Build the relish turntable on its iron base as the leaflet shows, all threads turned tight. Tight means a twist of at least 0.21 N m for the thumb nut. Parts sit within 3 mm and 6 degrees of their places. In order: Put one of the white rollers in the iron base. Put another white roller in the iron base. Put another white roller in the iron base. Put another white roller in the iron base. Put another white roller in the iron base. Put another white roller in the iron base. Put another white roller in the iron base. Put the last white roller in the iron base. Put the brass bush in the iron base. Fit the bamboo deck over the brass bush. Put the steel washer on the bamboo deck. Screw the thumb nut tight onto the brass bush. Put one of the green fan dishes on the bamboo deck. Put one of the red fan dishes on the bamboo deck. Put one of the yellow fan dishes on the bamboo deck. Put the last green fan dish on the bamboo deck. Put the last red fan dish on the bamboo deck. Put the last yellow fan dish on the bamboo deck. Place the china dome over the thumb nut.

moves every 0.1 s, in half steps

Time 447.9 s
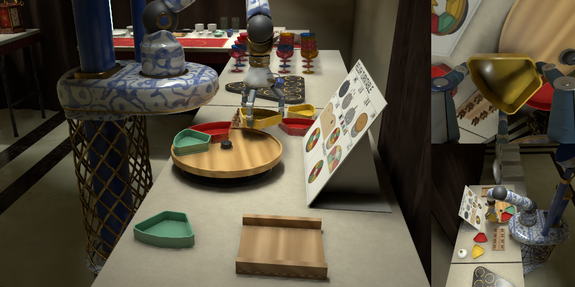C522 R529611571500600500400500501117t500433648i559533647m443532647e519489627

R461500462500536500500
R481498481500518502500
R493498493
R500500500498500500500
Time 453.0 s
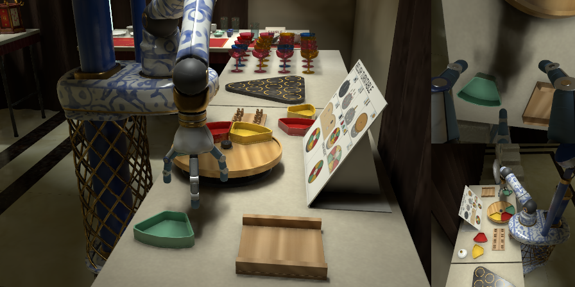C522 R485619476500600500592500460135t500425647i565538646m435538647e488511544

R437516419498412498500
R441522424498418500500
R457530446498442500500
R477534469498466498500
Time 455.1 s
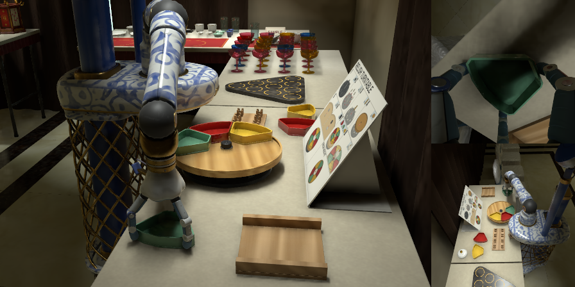C522 R471634459500600500597500524119t500433646i559534646m442533646e472536532

Rt500507502i485490502m514493502
Rt500513502i479488502m519491502
hold
hold
R503474504500498500500
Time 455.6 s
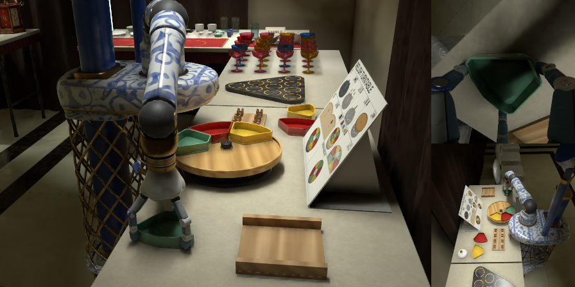C522 R471634459500600500597500524117t500433647i558533647m443531647e472536532

R508446513500492500500
R526432536500478500500i480488501
R544434560502466500500e536402537
R559450578502456500500
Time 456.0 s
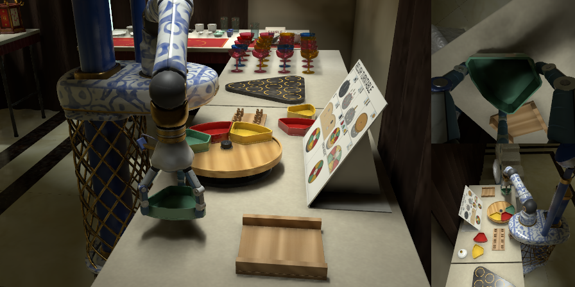C522 R478621468500600499591500542117t500432647i558533647m443531647e477519537

R564468587502450500500
R567480593502446500500
R567486593502446500500
R567490593502446502500
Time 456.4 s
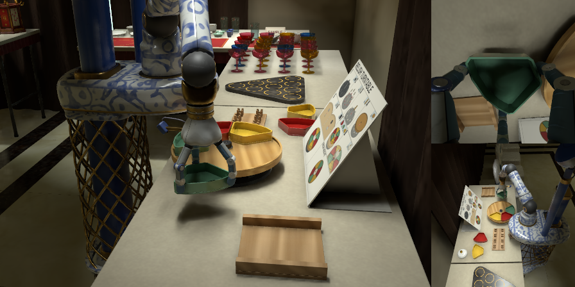C522 R493617488500600499567500574117t500432647i558533647m443531647e483502547

R567490591502448502500
R567488593502448500500
R565488591502448500500
R565490591500448500500e525468545
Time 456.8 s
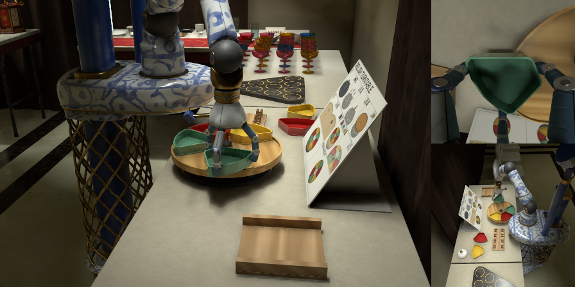C522 R506615505500600499538501593117t500432647i558533647m443531647e488492557

R567490591500448500500e528470546
R567488591502446500500
R567488589502446500500t501512501i480487501m517494501
R565490589502448500500
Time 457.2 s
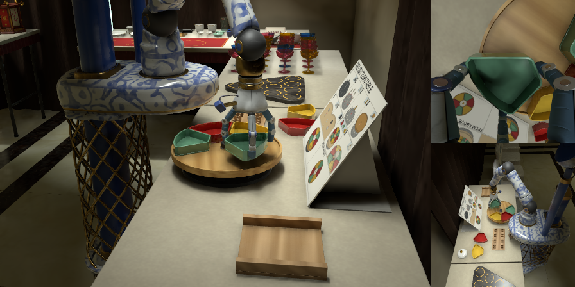C522 R522612527500600499493501600117t500433647i558533647m444531647e493486567

R562490585500452500500
R551492569500460500500
R536494551502470502500
R518496525
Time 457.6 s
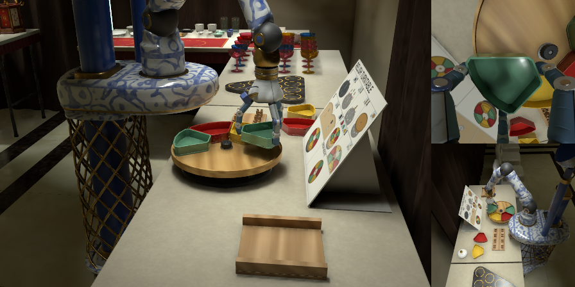C522 R532611540499600499466500594117t500433647i559532647m444532647e497484574

R506498509502496500500
hold
hold
R502504498
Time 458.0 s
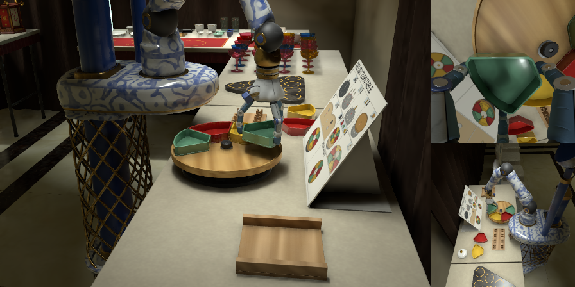C522 R533611541499600500466500594117t500433647i559532647m444532647e497483574

R506510497
R504518497
R500522500
R498520500
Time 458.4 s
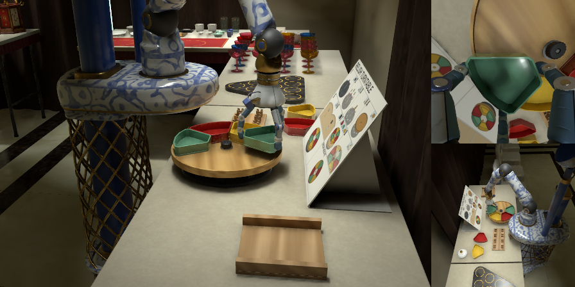C522 R533615540499600500466500594117t500433647i559532647m444532647e499486572

R498518500
R496512501t501511501
R494506501
R496508501
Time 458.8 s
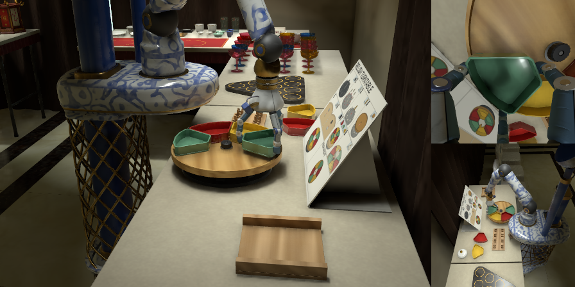C522 R533618541499600500466500594117t500433647i559532647m444532647e500487571

R500512500t501511501
R502512500t501511501m516494501
R502510500t501509501i484490501m512495501
Rt500503501i495497501m504498501
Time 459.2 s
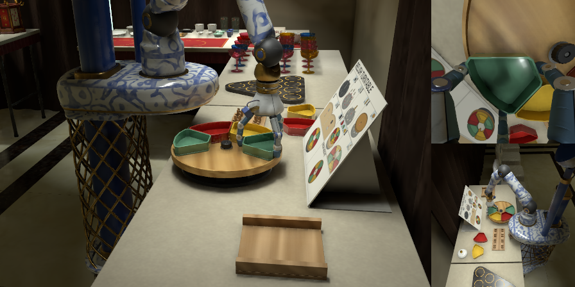C522 R533621540499600500466500594117t500432647i559532647m444532647e501489570

Rt500499500i501500500m499500500
Rt500499500i501501500m499501500
Rt500498500i501501500m499501500
R500500500t500498500i501501500m498502500
Rt500495500i504502500m495503500
Ri504503500m495504499
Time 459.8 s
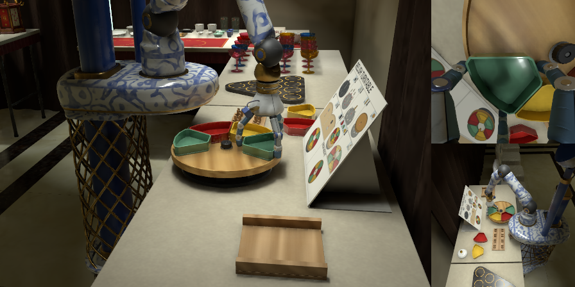C522 R533621540499600500466500594127t500427647i563535646m439534647e501489570

Ri502502500
Rt500500499
Rm499501500
hold
Ri500501500
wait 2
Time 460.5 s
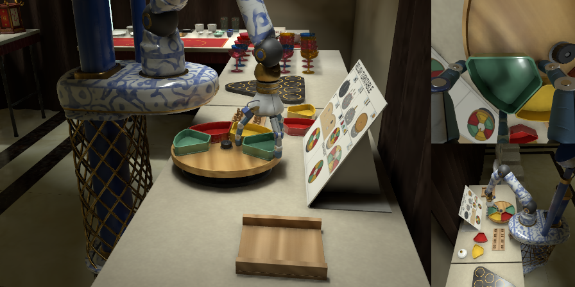C522 R533621540499600500466500594132t500427646i564537646m436537647e501489570

R500478500
R503460504500498500500t500498500i501500500m499501500
R509460521500488500500
R519470542500476500500t500499500e499478533
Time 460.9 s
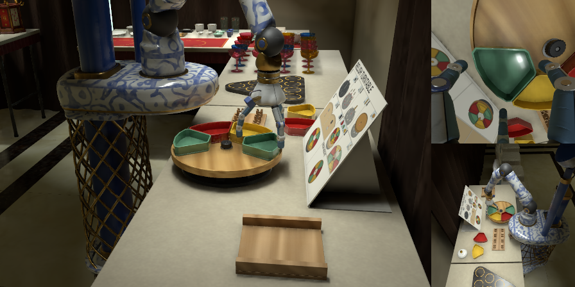C522 R534614543500600500460500592134t500425646i565537646m435538647e498485573

R531482570500460500500e508482539
R543490594500446500500e512488535
R549496608500438500500e515494528
R550500610502436500500e518500523
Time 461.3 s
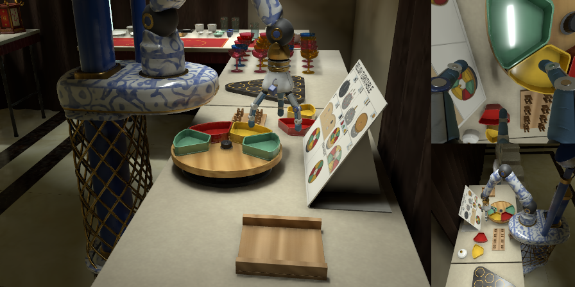C522 R544612564500600499427501568134t500425646i565537646m435538647e501482581

R550502610502434500500e522506521
R550502612502434500500e526508522
R550502610502436500500e527514518
R552502609502438500500e531518515
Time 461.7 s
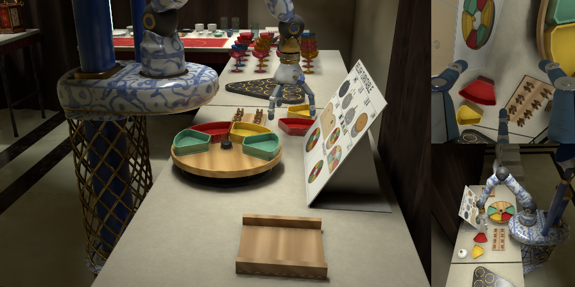C522 R555612588500600499403500525134t500425646i565537646m435538647e506484586

R549506608500438500500e536526510
R549514608500438498500e543536505
R546536598502444498500e552550506
R537554581502452500500
